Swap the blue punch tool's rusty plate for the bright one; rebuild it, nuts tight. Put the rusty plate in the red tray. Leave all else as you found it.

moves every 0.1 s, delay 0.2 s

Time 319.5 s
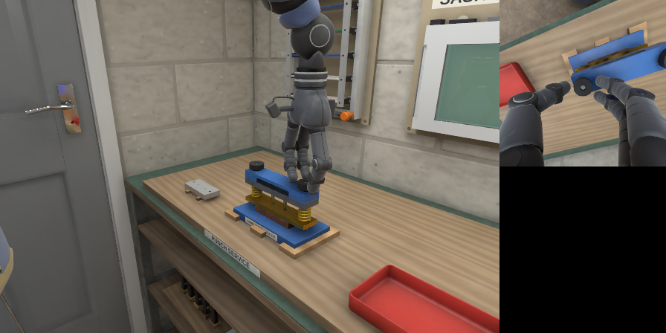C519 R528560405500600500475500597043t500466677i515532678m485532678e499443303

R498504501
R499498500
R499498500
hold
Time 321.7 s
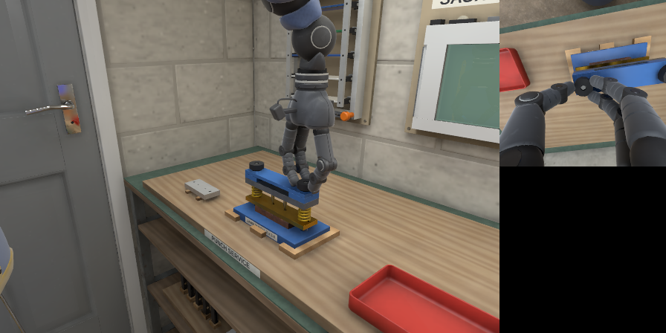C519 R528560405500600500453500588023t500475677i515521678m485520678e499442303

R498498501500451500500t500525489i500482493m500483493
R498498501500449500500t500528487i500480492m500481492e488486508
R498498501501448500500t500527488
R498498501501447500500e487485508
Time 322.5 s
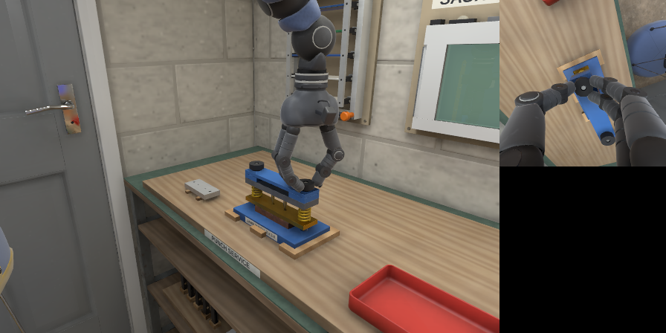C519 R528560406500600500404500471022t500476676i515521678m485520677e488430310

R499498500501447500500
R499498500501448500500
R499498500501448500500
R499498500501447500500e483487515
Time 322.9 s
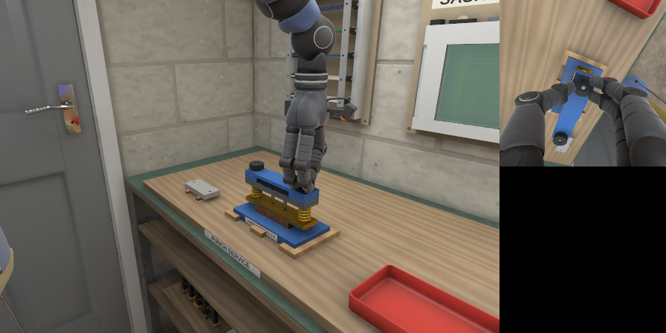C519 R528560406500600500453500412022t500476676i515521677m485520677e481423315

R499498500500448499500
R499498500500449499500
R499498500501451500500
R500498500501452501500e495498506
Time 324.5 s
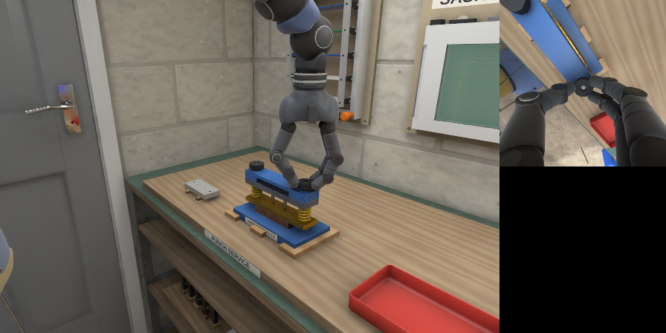C519 R527560405500600500600500499022t500476676i515521677m485520677e469415324

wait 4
R499498501500501500500t500515494i500489496m500489496e506504498
R500498501500502500500t500501500i500499500m500499500e510507494
Rt500499500i500501500m500501500e511508493
R499498501500501500500t500498500i500503500m500503500e511507494
R498498501500502500500t500498499i500504500m500504500e511507495
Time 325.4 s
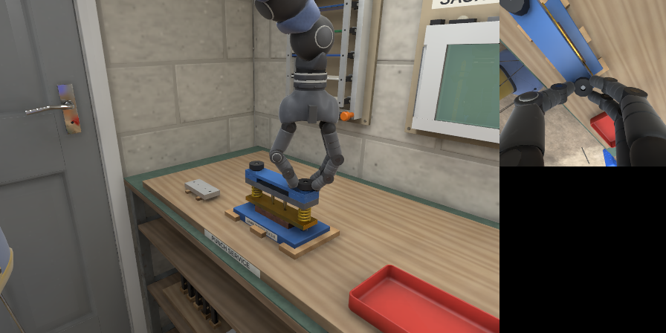C519 R528560405500600500600500498025t500473677i515521678m485521677e472416322

R499499501500503500500t500496500i500507500m500507500e512509494
R498499502500507500500t500495500m500507500e516513491
R498499501500513500500t500498500m500505500e519515488
R498499501500524500500
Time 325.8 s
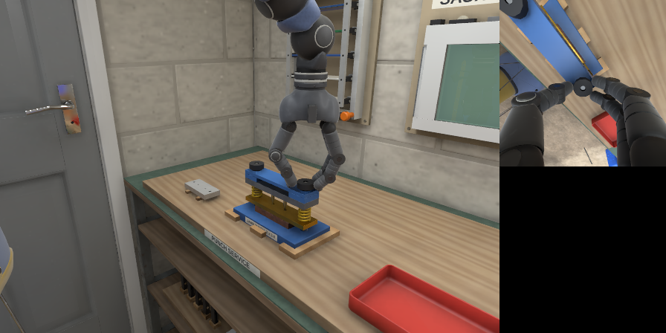C519 R528560406500600500600500494033t500471676i515526678m485526678e474418319

R498499501499534500500
R499498502499544500500
R499499502500549500500
R499499501500551500500
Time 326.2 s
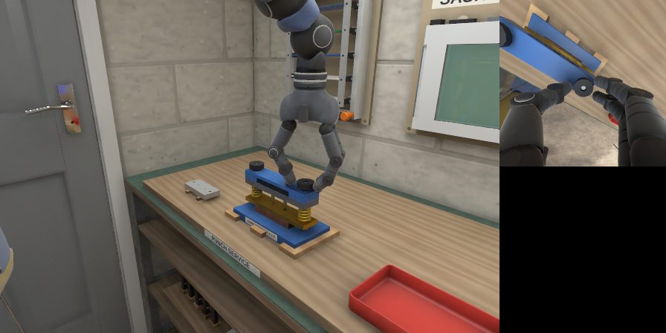C519 R527560406500600500585500447038t500469676i515529678m485529678e483424313

R499499500499552500500
R499499501499552499500
R499499502499552500500e515517495
R499499501499552500500
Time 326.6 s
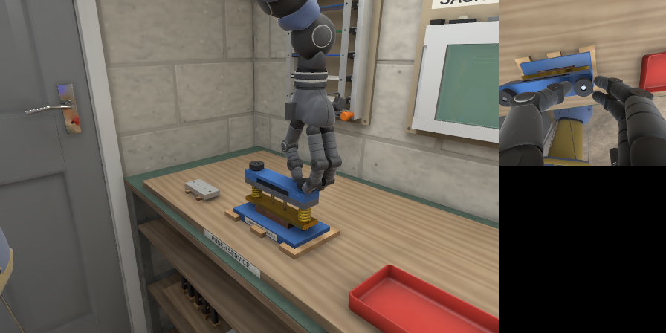C519 R528560406500600500534501406038t500469676i515529678m485529678e488430309

R499499500499552500500
R499499500500552499500e514517494
R499499500500552499500
R499499501499552500500
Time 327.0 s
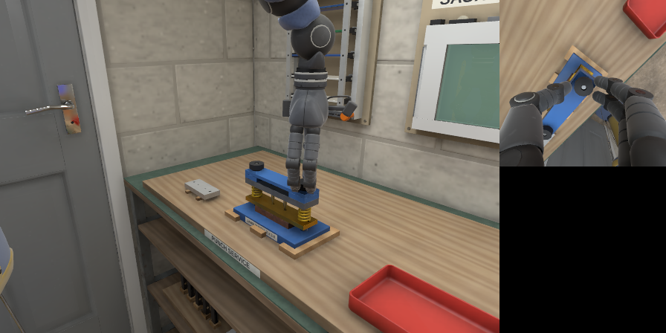C519 R528560406500600500459500409038t500469676i515529678m485529678e494437306

R499500501499550500500e512517498
R500499501500550500500
R498499500500550500500e510515497
R498499500499549500500
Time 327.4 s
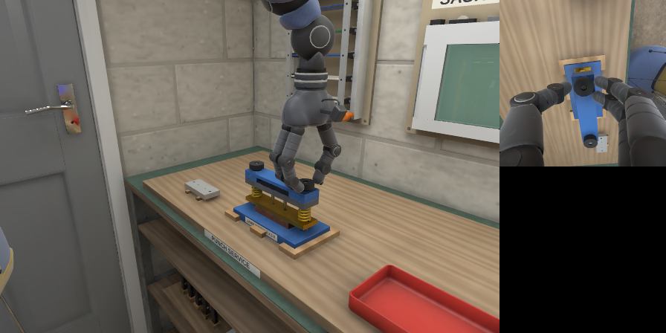C519 R528560406500600500408500462038t500469676i515529678m485529678e499443303

R498499500499549500500
R499499501500550500500e510515498
R499499500500550500500
R498499500499549500500
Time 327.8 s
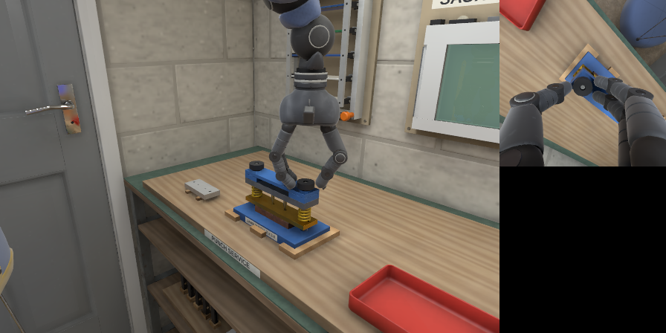C519 R528560406500600500406500533038t500469676i515529678m485529678e503449302

R498499500499549500500e508515500
R498499501499550500500
R498498501500550500500e507513499
R498499501500550500500
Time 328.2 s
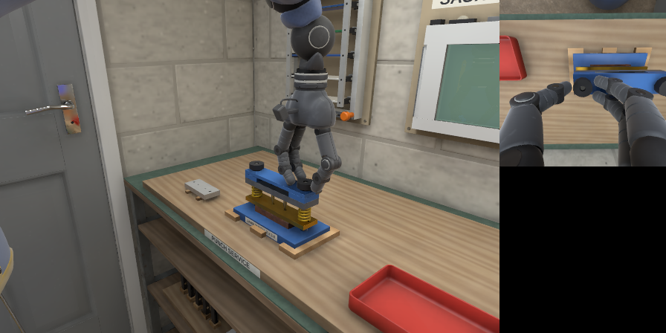C519 R528560406500600500461500592038t500469676i515529678m485529678e507456300

R499499500499549500500e505510500
R499499500499547500500e498497502
R498499501500544499500e498496501
R498498501500545499500
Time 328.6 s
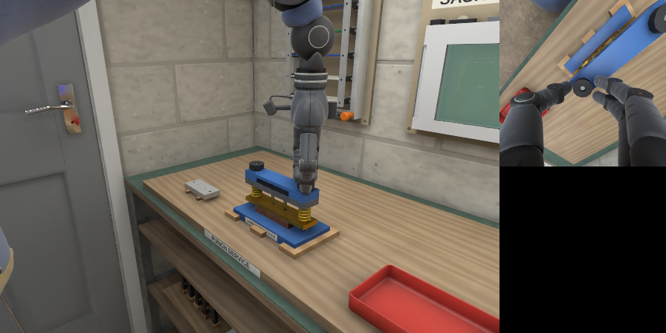C519 R528560405499600500531500595038t500469676i515529678m485529678e508458300

R499499500500548500500e506512499
R499499501500537500500
R498499501500517500500
R498499501500504500500
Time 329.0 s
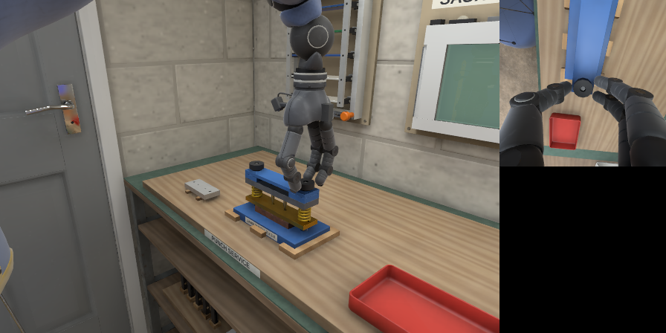C519 R528560406500600500578500562038t500469676i515529678m485529678e509460299

hold
hold
Rt500504500i500496500m500496500
Re497494502
R499498500500499500500t500504500i500496500e495489502
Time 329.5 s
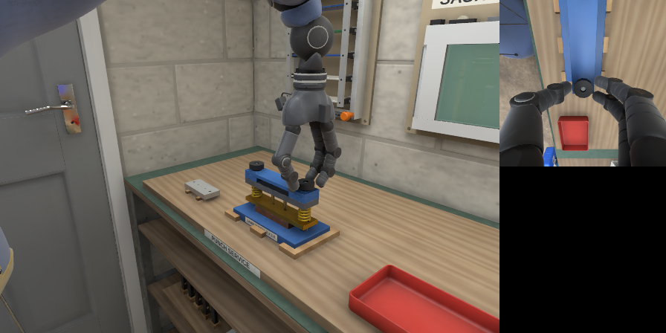C519 R527560406500600500583500556036t500470676i515529678m485529678e510461299

R499498500500498500500t500504500i500496500m500496500e495489502
R499498500500494500500t500504500i500496500e499499501
R499499500500490500500t500499500i500496500m500496500
R500499500500481500500i500496500m500501500
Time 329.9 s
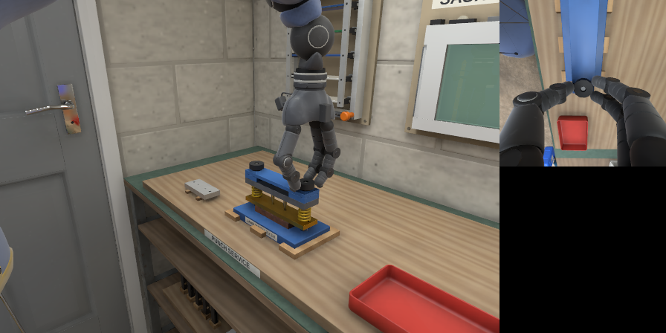C519 R527560406500600500582500558028t500473676i515524678m485525678e508457300

R500499500500470500500i500500501
R499499501500460500500t500506499i500498500m500499500
R498499501500454500500t500511497i500496498m500494498e495491503
R499498501500452500500t500513496i500492497m500492498
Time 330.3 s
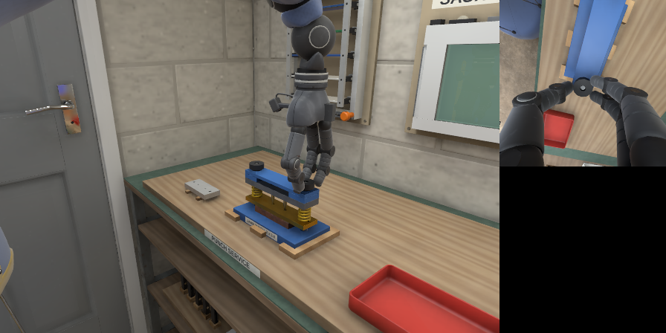C519 R528560405499600500557500582029t500472677i515522678m485525678e507456300

R500498501501451500500e493488503
R500498501501451500500
R499498502501451500500
R499498502500450500500e492487505
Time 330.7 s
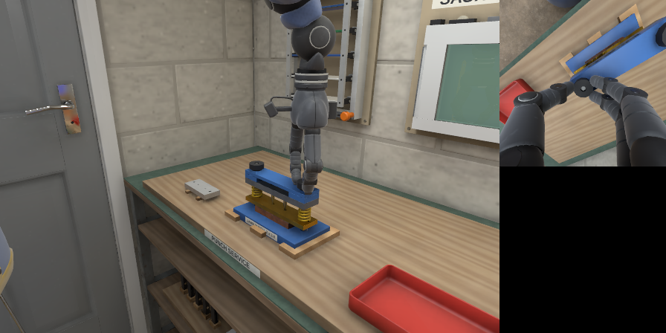C519 R528560405500600500481500598026t500474676i515522678m485523677e504450301

R499498502500449500500
R499498502501449499500e491486505
R499498502501449500500
R499498502500448500500e490486507
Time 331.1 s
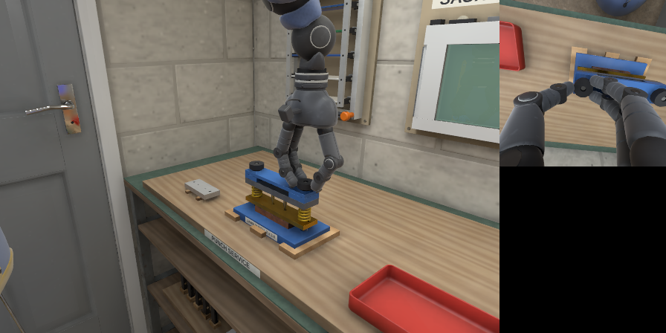C519 R528560405500600499426500567026t500474676i515522678m485523677e501446303

R498498502500448500500
R498498502501448500500e488486507
R498498502501448500500
R498498502501448500500
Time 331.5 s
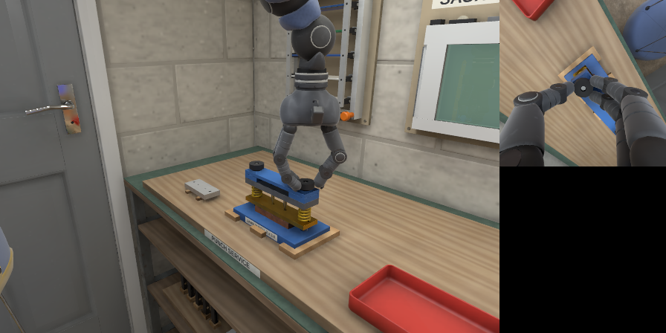C519 R528560405500600500400500497026t500474676i515522678m485523677e497439305

R497498502500448500500e488485509
R497498501500449500500
R497498502500449500500e486485510
R497498501501448500500
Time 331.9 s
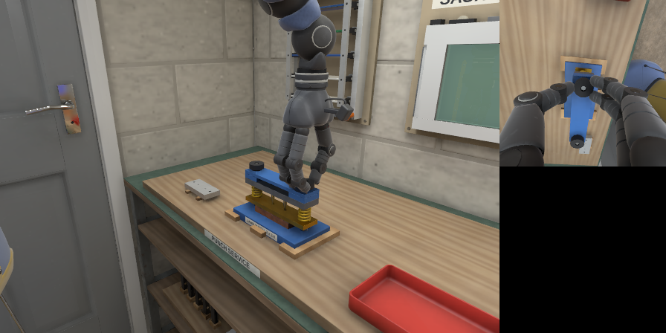C519 R528560406500600500436500423026t500474676i515522678m485523678e489431309

R497498501501448500500e485486510
R497498500500448500500
R497498500500448500500
R498498500501447500500
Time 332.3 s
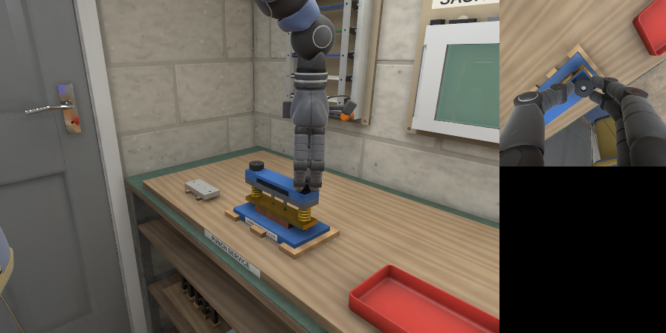C519 R528560406500600500508500400026t500474676i515522678m485523678e482424314

R498498500501446500500e483487514
R498498500500446500500
R498498500500447500500
R499498499500449501500
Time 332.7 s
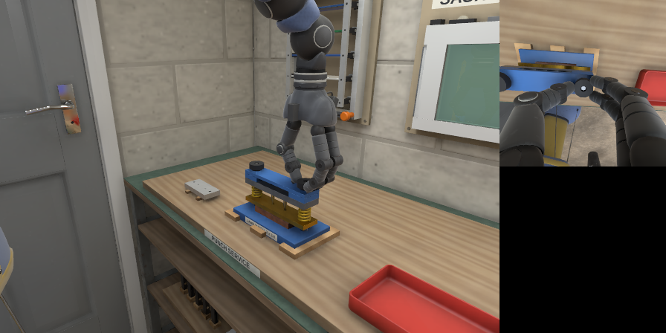C519 R527560406500600500569500428026t500474676i515522678m485523678e477420317

R499498499500455500500m500492498
R499498500500473500500
hold
hold
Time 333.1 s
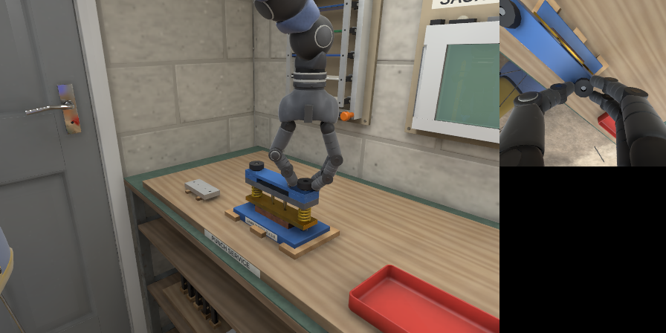C519 R527560406500600500600500491026t500474676i515522678m485523678e469414325

R499498500500500500500t500510497m500493498
Rt500505499i500497499m500497499e508505495
R499498500500501500500t500499500i500501500m500501500
R499499500500504500500t500498500i500502500m500502500e513508491
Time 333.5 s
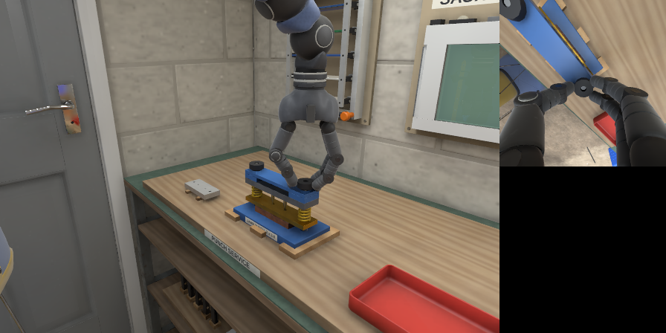C519 R527560406500600500600500492026t500474676i515522678m485523678e469414325

R499499500500509500500t500498500i500503500m500503500e517511488
R499499501500521500500t500497500i500504500m500504500e530522479
R499499501500533500500e533525478
R499499501500543500500i500504500m500503500
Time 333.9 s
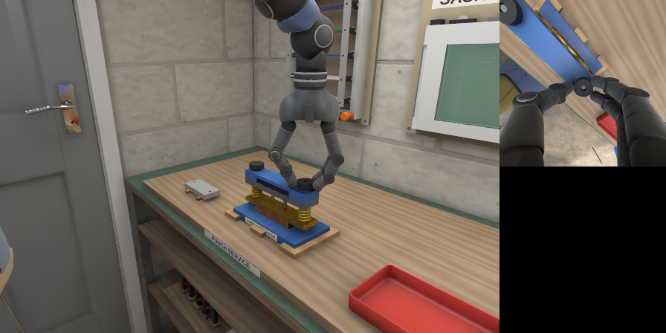C519 R527560405500600500598500482031t500471677i515524678m485525678e473417320

R499498502499549500500
R498499502499551500500
R499499502499552499500m500501500
R499499500499552499500i500501500
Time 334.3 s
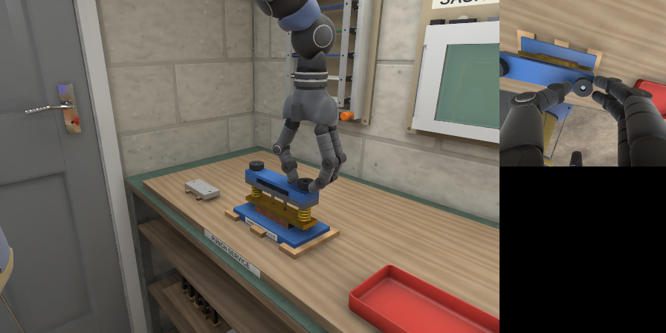C519 R528560406499600500568501426037t500469677i515528678m485528678e484425312

R499499500499552500500e515517493
R499499501500552500500
R499499501500552500500
R499499501499552500500e514517495
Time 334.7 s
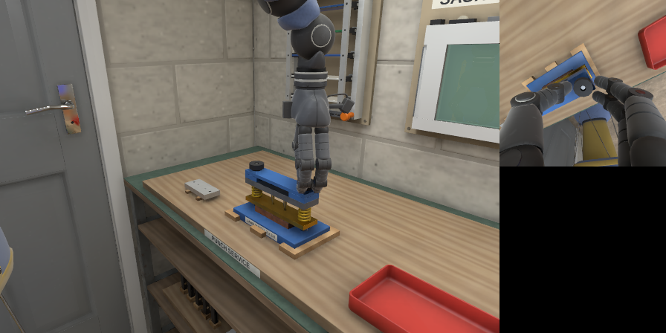C519 R528560406500600500498500400037t500469677i515529678m485529678e491432308

R499499501499552500500
R499499501499551500500
R499499500500550500500e512516496
R499499500500550499500
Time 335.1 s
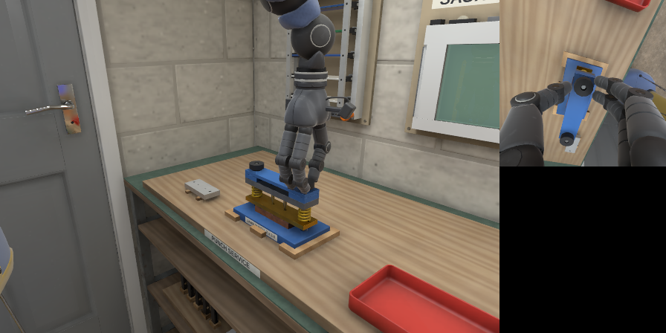C519 R528560406500600500429500430037t500469677i515529678m485529678e496439305

R498498500499550499500
R498499500499550500500e510516499
R499499501500550500500
R499499501500549500500
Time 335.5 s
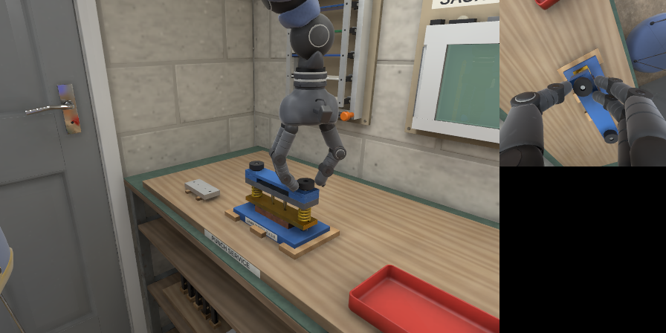C519 R528560406500600500400500505037t500469677i515529678m485529678e502447302

R499499500499549500500e509514499
R498500500499550500500
R498499501500550500500e508513499
R498499500500550500500
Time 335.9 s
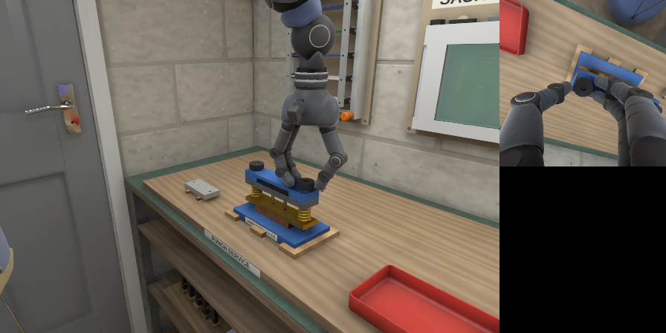C519 R528560405500600500423500564037t500469677i515529678m485529678e505452301

R498498501500549500500
R499499500499549500500e507514500
R499499501499549500500
R498498501500547500500e500501501
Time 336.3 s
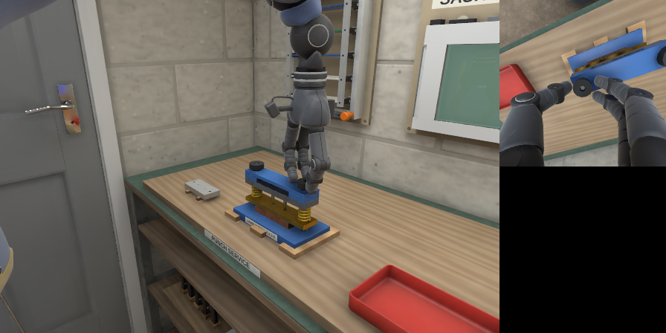C519 R528560406500600500486500599037t500469677i515529678m485529678e508457300

R498499501500545500500e497494501
R498498500500545500500
R499499501500547500500e505510500
R500500501500537500500
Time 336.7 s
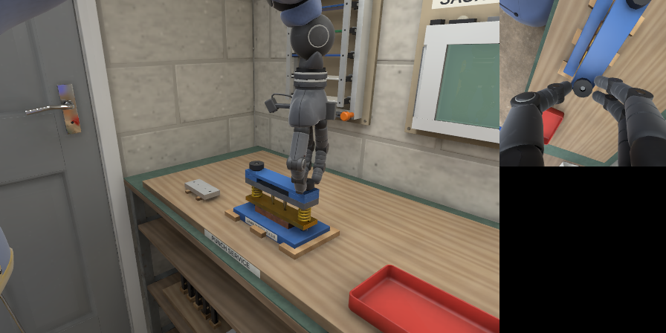C519 R527560406500600500552500585037t500469677i515530678m485529678e508458300

R499499501
R498498500500504500500
hold
Rt500501500i500499500m500499500
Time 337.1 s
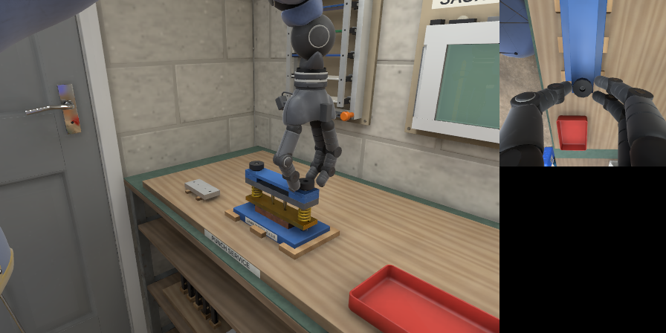C519 R527560406500600500582500557037t500469677i515530678m485529678e509460299

Rt500505500i500495500m500495500
Re497494503
R498499500499499500500t500505500i500495500m500495500e495490503
R498498500500497499500t500499500i500495500m500495500e495490503
R499499501500494499500t500499500i500495500m500499500e499498500
